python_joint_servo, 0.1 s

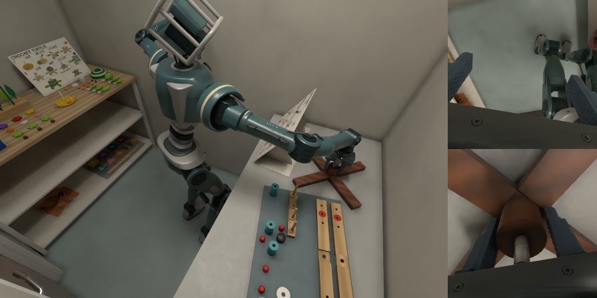R joints 69 70 -84 66 -90 74 146, 454 -547 50, 0 2 -100, -50 87 2, 52. L joints 150 85 -114 125 -65 115 -136, 284 362 351, 1 0 -100, -1 -100 0, 110. Torso joints 433. Base. Camera -358 -762 865, 43 56 -71, 79 -61 0
right.servo_j([1.196, 1.213, -1.475, 1.151, -1.566, 1.288, 2.546])
right.gripper.move(0.052)
left.servo_j([2.615, 1.484, -1.998, 2.180, -1.133, 2.012, -2.374])
left.gripper.move(0.110)
torso.move(0.433)
base.move(0.000, 0.000, 0.000)

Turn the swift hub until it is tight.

right.servo_j([1.210, 1.215, -1.491, 1.152, -1.559, 1.290, 2.029])
left.servo_j([2.617, 1.481, -1.997, 2.177, -1.130, 2.015, -2.374])
torso.move(0.431)
